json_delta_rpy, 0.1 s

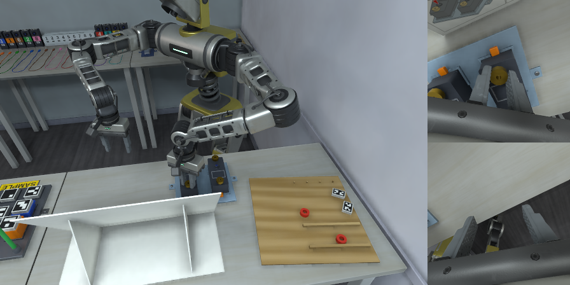R 440 -20 132, 0 0 -100, 55 -84 0, 68. L 366 251 75, 0 0 -100, 24 -97 0, 23. Base. Camera 790 744 772, -58 -51 -63, -65 76 -2

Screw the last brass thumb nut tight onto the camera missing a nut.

{"left": {"rotation": {"roll": 0.0, "pitch": 0.2, "yaw": -12.6}, "grip": 0.10}}
